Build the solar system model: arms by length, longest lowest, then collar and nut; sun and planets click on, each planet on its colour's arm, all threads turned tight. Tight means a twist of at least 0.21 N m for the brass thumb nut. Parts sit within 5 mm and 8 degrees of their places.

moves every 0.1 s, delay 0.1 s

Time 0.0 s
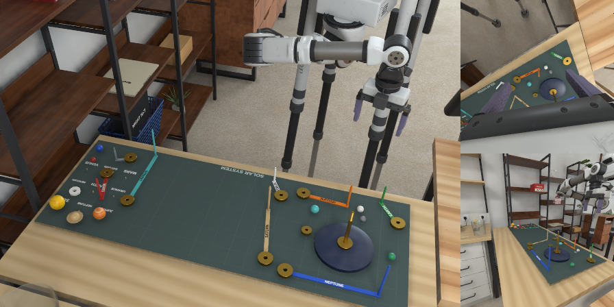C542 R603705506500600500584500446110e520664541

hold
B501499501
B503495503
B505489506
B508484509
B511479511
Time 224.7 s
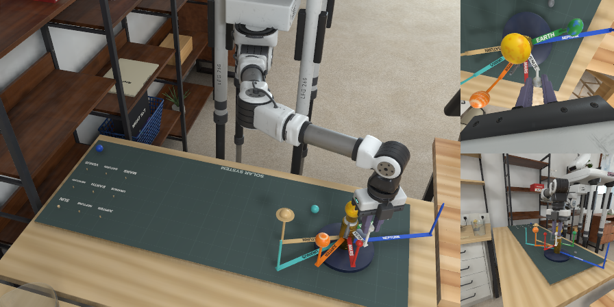C542 R589732438499600499598501520018e516679493

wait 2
R500501500
R500499501
R500496500
R500490501
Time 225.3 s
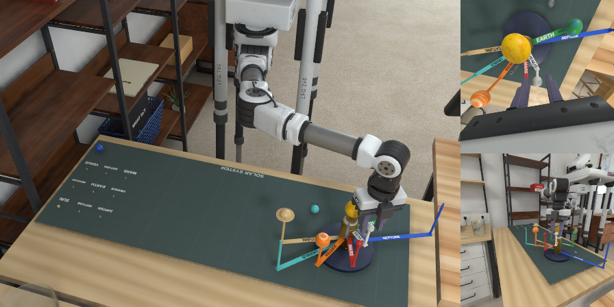C542 R589732438499600499598501520031e516679493

R501483503
R504477512500498500500
R508474526500495500500
R512481543500491500500
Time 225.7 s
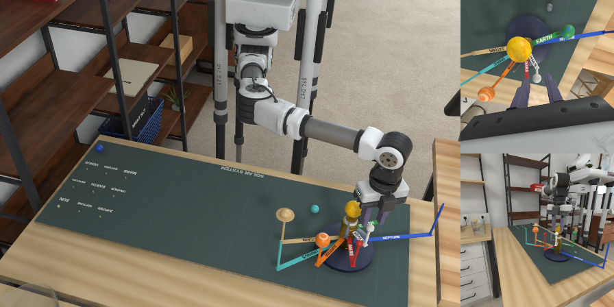C542 R589725440499600499598501521031e516676493

R515495555500489500500
R516513560501488500500
R516529558501489500500
R514544549501491500500
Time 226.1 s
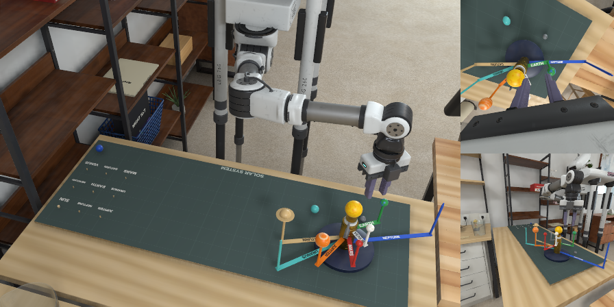C542 R595722461500600499594501535031e510673494

R511556537501493500500
R506561523501496500500
R503559511
R501550504500499499500
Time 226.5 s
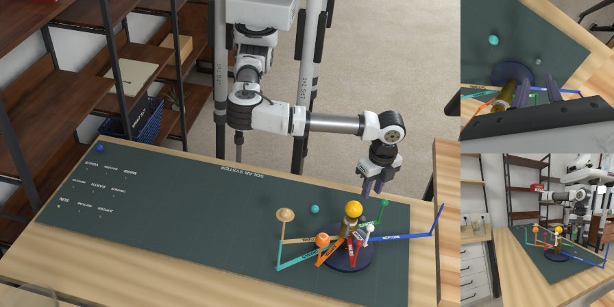C542 R599744477499600500589501545031e509682493

R500538501
R500525500
R500514499
R500507500
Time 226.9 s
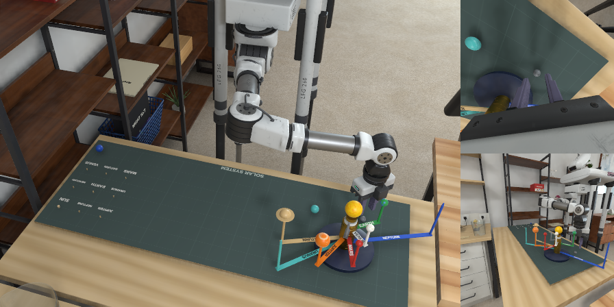C542 R599760479500600500589500546031e509691492

R500502500
hold
hold
hold
R499504500
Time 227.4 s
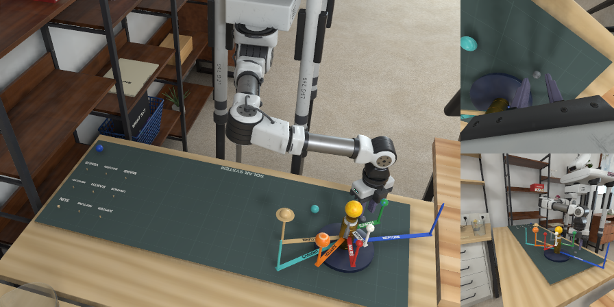C542 R599762479500600500589500546031e510691492

R499509499500500501500
R499513499
R500513500
R500513500
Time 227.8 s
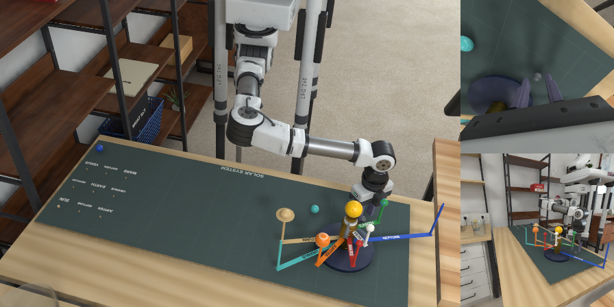C542 R599767478499600500589501546031e510693492

R500511500
R500508500
R500505500
hold
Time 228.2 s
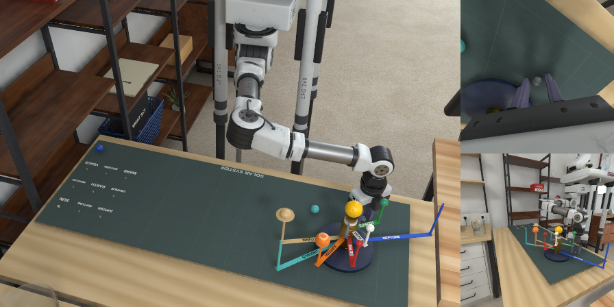C542 R599770478500600500589501546031e510695492

hold
R500500500500500500469
hold
hold
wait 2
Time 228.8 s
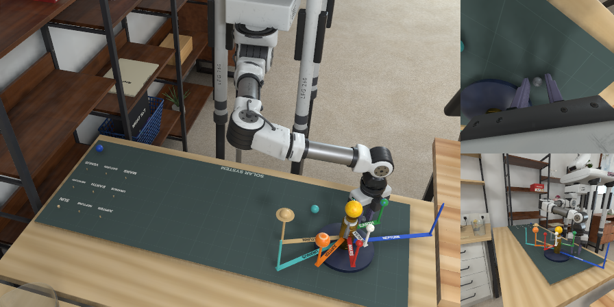C542 R599770478499600500589501546027e510695492

hold
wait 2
R500497500
R500493500
R500486500
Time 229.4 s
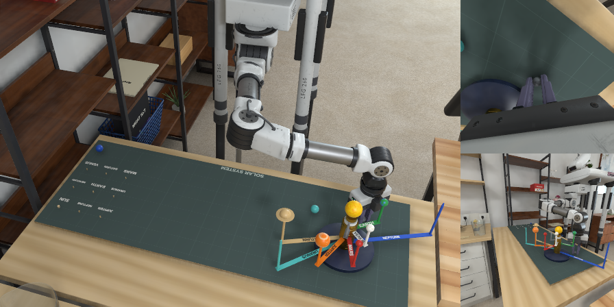C542 R599770478500600500589501546017e510695492

R500479501
R500467500
R500456499e497481501
R499445498500501500500e497475502
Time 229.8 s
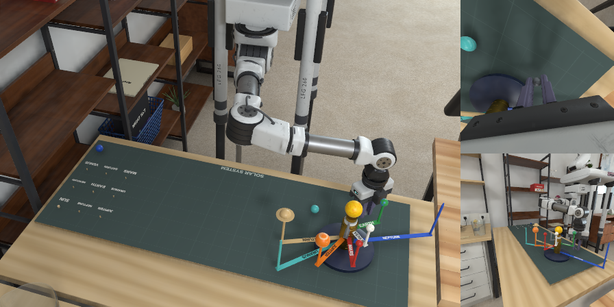C542 R599761478500600500589501546017e510690492

R497438496500503500500e497471503
R493436489500506501500
R488440481500509501500
R483447473500513500500
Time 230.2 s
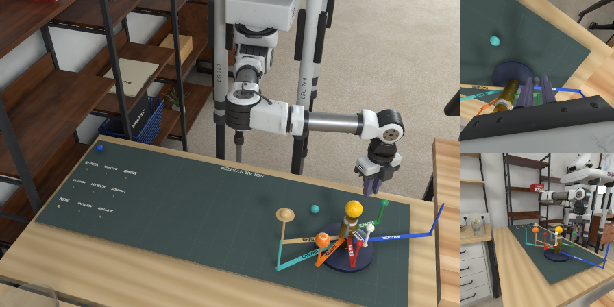C542 R598736476499600499591501542017e508679493

R478453467500517500500
R474462461500520500500
R473472458500521500500
R472486457500521500500
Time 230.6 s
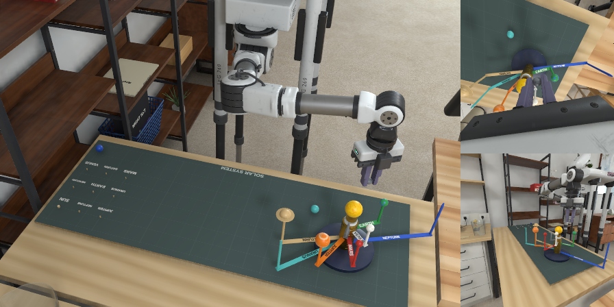C542 R588715460499600500599501516017e505668496

R474500459500521500500
R478516467499517500500
R485527476499512501500
R491529486499506501500
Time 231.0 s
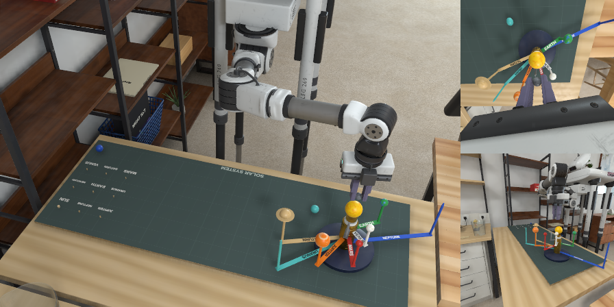C542 R579715446499600500600501491017e504669496

R497525494500503500500
R499517499
R500509500
R500503500
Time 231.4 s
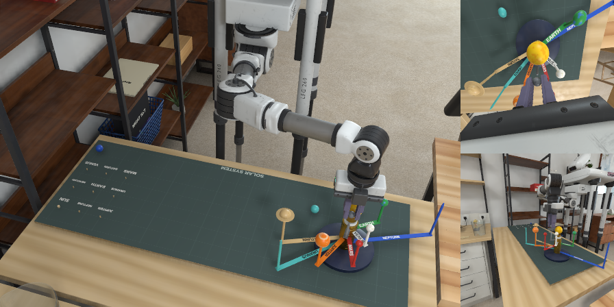C542 R577725442499600500599501484017e503674495

R500501500
hold
hold
R501504500
R501507500
